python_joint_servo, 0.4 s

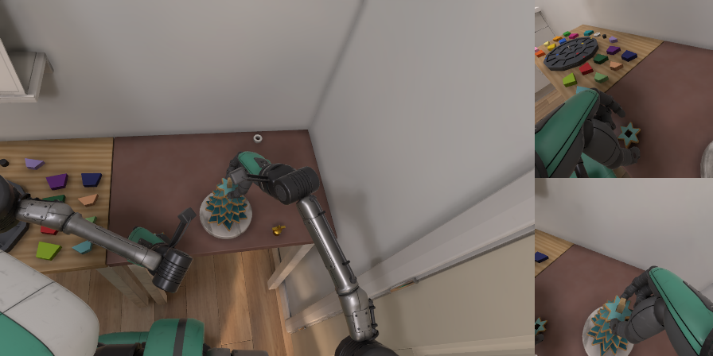R joints -34 86 68 121 104 -65 28, 469 -282 992, -6 40 -91, 99 15 0, 19, tips 16 22 124, 15 68 125, 7 44 66, -10 42 58, -21 41 53. L joints 111 -12 -99 101 -105 116 7, 386 -115 853, 37 -16 -92, -36 -93 1, 35, tips 15 -12 124, 15 -81 125, 7 -44 74, -10 -40 66, -21 -39 59. Torso joints 155. Base. Camera 103 -249 1667, 49 -15 -86, -3 -99 15
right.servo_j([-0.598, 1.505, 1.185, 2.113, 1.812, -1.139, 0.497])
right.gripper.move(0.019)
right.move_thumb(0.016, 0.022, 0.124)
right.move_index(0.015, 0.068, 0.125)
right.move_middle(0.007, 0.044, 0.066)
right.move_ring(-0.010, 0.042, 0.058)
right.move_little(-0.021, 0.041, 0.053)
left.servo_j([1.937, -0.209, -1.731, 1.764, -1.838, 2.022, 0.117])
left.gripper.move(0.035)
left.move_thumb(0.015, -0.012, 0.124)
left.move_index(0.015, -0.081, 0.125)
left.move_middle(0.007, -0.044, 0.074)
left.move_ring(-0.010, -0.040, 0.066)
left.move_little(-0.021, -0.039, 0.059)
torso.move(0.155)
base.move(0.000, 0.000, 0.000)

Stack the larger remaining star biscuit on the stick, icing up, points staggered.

right.servo_j([-0.598, 1.507, 1.184, 2.111, 1.812, -1.139, 0.497])
right.gripper.move(0.004)
right.move_thumb(0.016, 0.026, 0.123)
right.move_index(0.015, 0.063, 0.124)
right.move_middle(0.007, 0.044, 0.065)
right.move_ring(-0.010, 0.043, 0.057)
right.move_little(-0.021, 0.042, 0.052)
left.servo_j([1.926, -0.211, -1.741, 1.759, -1.848, 2.014, 0.114])
left.gripper.move(0.029)
left.move_thumb(0.015, -0.018, 0.124)
left.move_index(0.015, -0.074, 0.125)
left.move_middle(0.007, -0.044, 0.073)
left.move_ring(-0.010, -0.040, 0.065)
left.move_little(-0.021, -0.039, 0.060)
